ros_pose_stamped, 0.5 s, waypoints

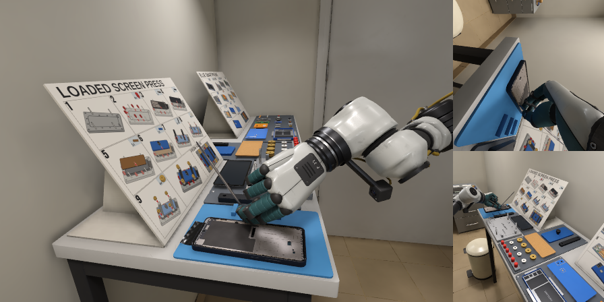R 526 -523 26, 39 -70 -59, 87 49 0, 0, tips 15 41 124, 23 53 125, 6 52 125, -10 43 56, -22 42 51. Base. Camera 731 -255 240, -51 -80 -31, -83 55 -6
pose: {position: {x: 0.5258, y: -0.5232, z: 0.0261}, orientation: {x: 0.452, y: 0.769, z: -0.229, w: 0.390}}
gripper: {position: 0.0000}
thumb: {thumb_x: 0.0150, thumb_y: 0.0414, thumb_z: 0.1239}
index: {index_x: 0.0230, index_y: 0.0528, index_z: 0.1250}
middle: {middle_x: 0.0060, middle_y: 0.0524, middle_z: 0.1254}
ring: {ring_x: -0.0099, ring_y: 0.0427, ring_z: 0.0560}
little: {little_x: -0.0219, little_y: 0.0420, little_z: 0.0506}
base: {forward: 0.0000, left: 0.0000, turn_left: 0.000}

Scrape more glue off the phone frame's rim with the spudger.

pose: {position: {x: 0.5129, y: -0.5114, z: 0.0252}, orientation: {x: 0.457, y: 0.765, z: -0.236, w: 0.388}}
thumb: {thumb_x: 0.0162, thumb_y: 0.0553, thumb_z: 0.1188}
index: {index_x: 0.0213, index_y: 0.0428, index_z: 0.1212}
middle: {middle_x: 0.0056, middle_y: 0.0473, middle_z: 0.1230}
ring: {ring_x: -0.0099, ring_y: 0.0422, ring_z: 0.0563}
little: {little_x: -0.0215, little_y: 0.0420, little_z: 0.0505}
